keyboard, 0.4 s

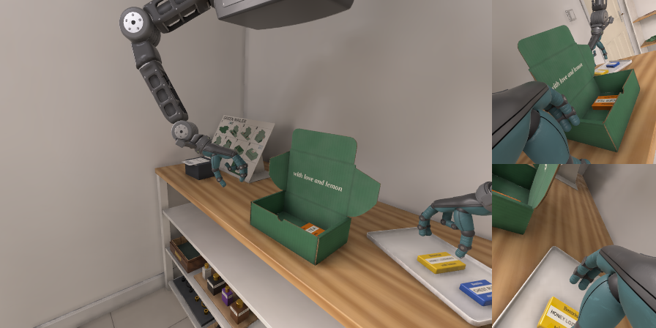R 471 322 493, -1 100 0, -20 0 98, 68, tips 15 5 124, 24 88 125, 6 88 125, -10 40 66. L -35 277 732, 32 93 -20, -94 34 5, 47, tips 15 -16 124, 23 -78 125, 6 -78 126, -10 -40 66. Base. Camera 1185, 1 29 96, 100 -3 0

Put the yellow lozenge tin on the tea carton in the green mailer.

R> d13 f30 w5 L> x1
